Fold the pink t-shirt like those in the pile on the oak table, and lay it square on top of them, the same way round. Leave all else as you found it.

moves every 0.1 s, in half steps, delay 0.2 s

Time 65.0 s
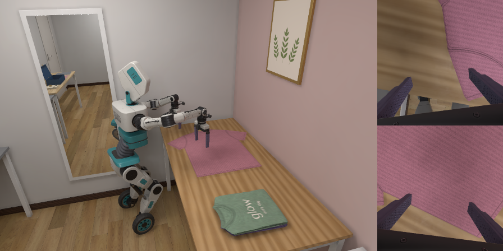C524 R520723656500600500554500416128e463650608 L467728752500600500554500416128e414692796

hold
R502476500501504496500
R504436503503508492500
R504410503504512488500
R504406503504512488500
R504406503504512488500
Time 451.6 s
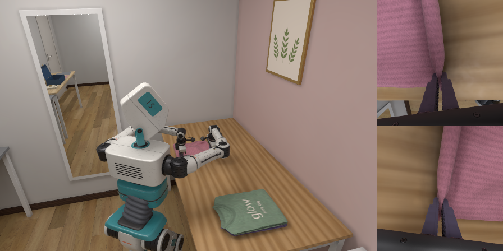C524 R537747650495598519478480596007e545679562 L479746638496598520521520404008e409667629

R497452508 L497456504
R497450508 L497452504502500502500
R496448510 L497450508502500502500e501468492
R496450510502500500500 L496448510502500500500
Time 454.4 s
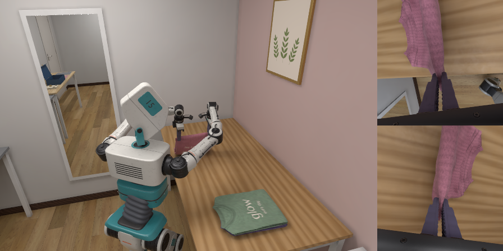C524 R533705659494597524479475595007e534660571 L476705646494597525521525406008e406647624

R495470507 L497468506
R497468506 L497468506
R497468506 L497468508
R497468506502500498500 L497468508502500500500
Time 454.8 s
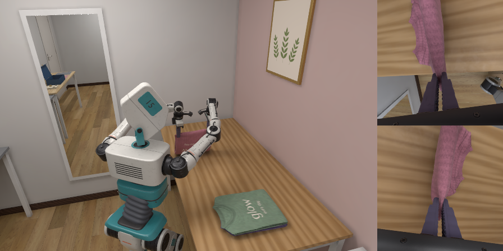C524 R532698661494597525479474594007e531657573 L476698647494597525521526406008e406645623

R497466506 L497468506
R497466506502500500500 L497466506
R497466504502500500500 L497466506502500500500
R500466502 L495468505
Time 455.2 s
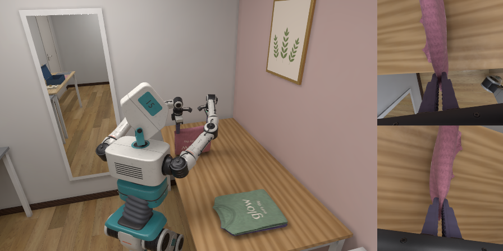C524 R532691662494596526478473594007e526653575 L475691649494596526521527406007e406642621

R500466502502500500500 L497466504502500500500
R498466502502502500500 L497466504502502500500e504482485
R498464498 L495466503e503480484
R498464498500504500500 L496462501502502500500
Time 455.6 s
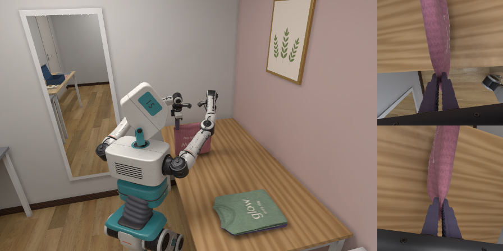C524 R531684662493596527479472594007e521649577 L474684650494596527521527406007e407639618

R496464497500504500500 L496462501
R495466495 L494464501502504500500
R497466493502504498500e443474517 L492468501
R493468493e471482503 L492466499
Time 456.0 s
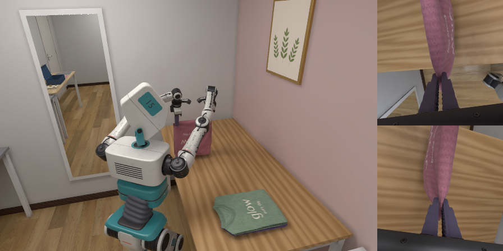C524 R531676662494596528481472594007e512644579 L473676650494596528519528406007e408636615

R489468490500504498500e504484490 L492466499500502500500
R494470489500504500500e504488490 L492468497502504500500
R491472491e472486500 L492472497502504500500
R489476492500502500500e472488500 L488476498502504500500
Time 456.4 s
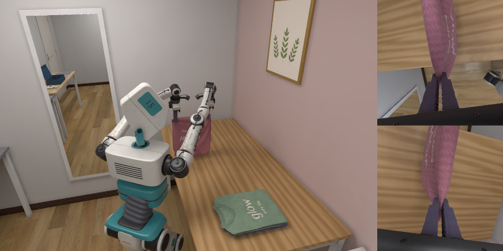C524 R529669660496596529483471594007e509640579 L472669650495596528517529406007e408633613

R491476492500504500500e502492490 L488480498
R489480490500506502500e543496474 L488484496500506500500
R488484484502510502500e568500464 L487486494500510500500e477486502
R484488475500512500500e571502459 L483488491500512500500e469482501
